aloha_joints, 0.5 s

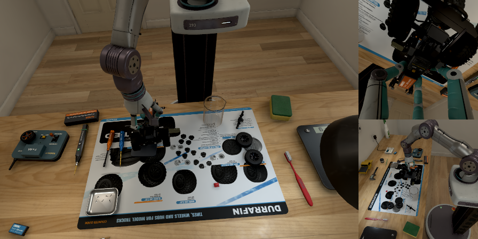R joints 27 63 74 48 62, 447 -194 118, -9 4 -100, 1 -100 -4, 33, tips 0 -29 123, 22 13 122, -13 7 120. Torso joints 686. Camera 840 -83 610, -62 -2 -79, 5 100 -6
[0.467, 1.107, 1.299, 0.832, 1.087, 0.27, 0.000, -0.029, 0.123, 0.022, 0.013, 0.122, -0.013, 0.007, 0.120, 0.686]

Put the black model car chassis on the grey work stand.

[0.531, 1.183, 1.105, 0.981, 1.120, 0.15, 0.000, -0.005, 0.113, 0.001, -0.004, 0.110, -0.001, -0.005, 0.111, 0.686]
